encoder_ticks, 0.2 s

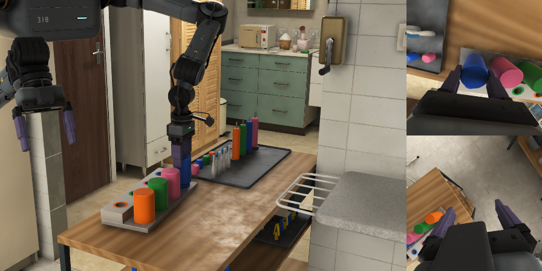R joints 7 10 -3 120 17 -101 -3, 507 -302 294, 44 -10 -89, -15 -99 3, 94. L joints 74 36 -111 98 -61 -17 -8, 414 188 105, 0 0 -100, 38 -93 0, 57. Torso joints 756. Camera 1459 -793 619, -67 69 -29, 72 70 1
2126,2167,2010,3416,2237,895,2019,94,2889,2452,786,3159,1349,1857,1962,57,756

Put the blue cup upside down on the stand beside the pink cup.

2126,2167,2010,3416,2237,896,2019,94,2877,2447,782,3142,1363,1853,1951,54,756
